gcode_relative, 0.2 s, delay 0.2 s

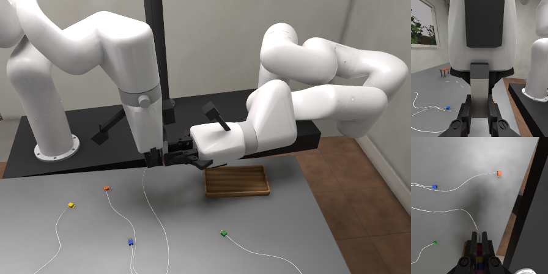R 358 -66 922, -1 4 -100, -100 -9 1, 8. L 359 -20 918, 9 -100 0, -100 -9 0, 24. Camera 931 -78 1420, -76 17 -62, 22 98 0

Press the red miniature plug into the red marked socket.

T1 G91 G1 X0.0 Y0.0 Z0.0 A0.0 B0.0 C0.0 S0.0
T2 G91 G1 X0.0 Y0.0 Z0.0 A0.0 B0.0 C0.0 S0.0
